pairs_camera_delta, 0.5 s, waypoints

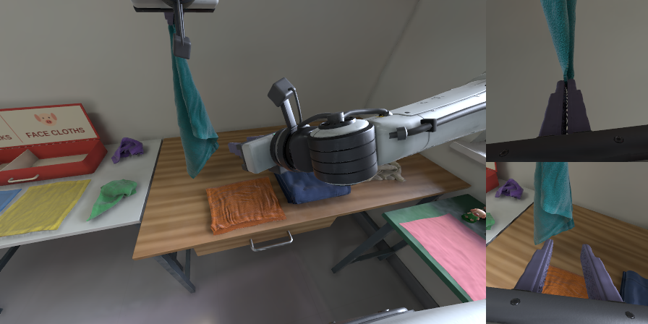R -3 -45 413, -43 -13 89, 86 -34 37, 43. L -161 -330 369, -37 -42 83, -92 26 -28, 3. Base. Head -12 42. Camera 1369, 0 -74 -67

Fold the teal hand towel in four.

R: position x=+0 y=+0 z=+0 | L: position x=+0 y=+0 z=-1 rotation rx=+0.0 ry=+0.0 rz=+0.0 grip=+3 | base forward=+0 left=+0 turn_left=+0.0 | head pan=+0.1 tilt=-0.1
